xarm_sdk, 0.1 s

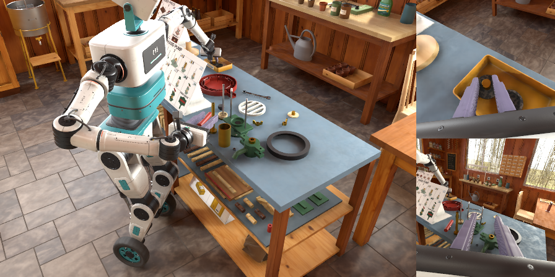R 443 -219 337, 16 98 -14, 99 -16 0, 40. L 110 916 29, -7 71 -70, 99 10 0, 30. Base. Camera 785 -1251 1037, -26 77 -59, 95 31 -1
right.set_servo_cartesian([443.3, -219.1, 337.4, 178.4, -81.9, 82.3])
right.set_gripper_position(265)
left.set_servo_cartesian([110.2, 916.3, 29.3, 179.8, -45.4, 96.2])
left.set_gripper_position(197)
base.move(0.0, 0.0, 0.0)

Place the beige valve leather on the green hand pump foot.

right.set_servo_cartesian([443.4, -219.0, 337.5, 178.2, -81.9, 82.3])
left.set_servo_cartesian([111.0, 915.5, 40.3, 179.9, -45.3, 96.1])
